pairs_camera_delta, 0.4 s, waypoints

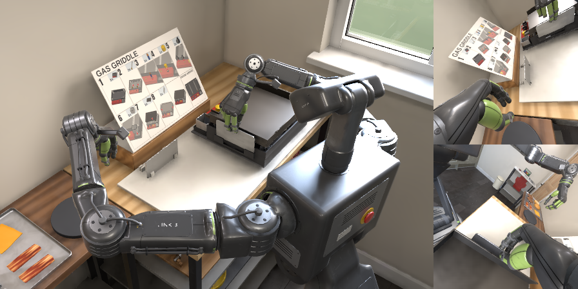R 62 -56 1476, -5 78 63, -59 49 -64, 0, tips 15 41 124, 24 54 125, 6 54 125, -10 42 56, -22 41 51. L -315 39 1261, -3 77 64, -11 63 -77, 18, tips 15 -30 124, 24 -64 126, 7 -63 125, -10 -40 66, -21 -39 59. Base. Camera 1929, 2 -77 -64

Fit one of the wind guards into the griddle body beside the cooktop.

R: position x=+0 y=+3 z=+3 rotation rx=+1.3 ry=+0.7 rz=-0.8 thumb thumb_x=+3 thumb_y=+18 thumb_z=-8 index index_x=-2 index_y=-10 index_z=-4 middle middle_x=-1 middle_y=-10 middle_z=-5 ring ring_x=+0 ring_y=+0 ring_z=+0 little little_x=+0 little_y=+0 little_z=+0 | L: position x=+0 y=+0 z=+0 grip=+1 thumb thumb_x=+0 thumb_y=+1 thumb_z=+0 index index_x=+0 index_y=+0 index_z=+0 ring ring_x=+0 ring_y=+0 ring_z=+0 little little_x=+0 little_y=+0 little_z=+0 | base forward=+0 left=+0 turn_left=+0.0
